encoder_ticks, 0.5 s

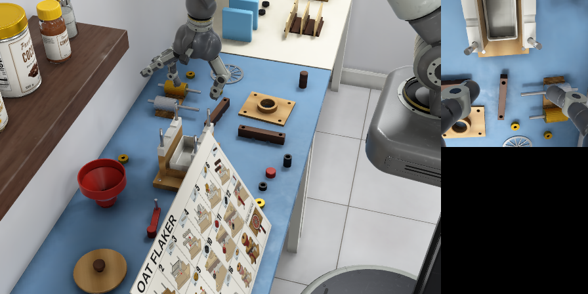R joints -7 34 -12 106 3 42 -24, 616 -24 189, 10 2 -100, 100 -1 10, 80, tips 0 -54 176, 30 125 157, 0 49 178, -30 125 157. Torso joints 907. Base. Camera 89 1090 1098, 28 -68 -67, -93 -38 -1
1971,2430,1907,3257,2082,2525,1772,80,0,-54,176,30,125,157,0,49,178,-30,125,157,907,0,0,2048

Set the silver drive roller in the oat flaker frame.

1941,2536,1790,3138,2180,2616,2122,75,0,-51,176,30,125,157,0,49,178,-30,125,157,907,0,0,2048
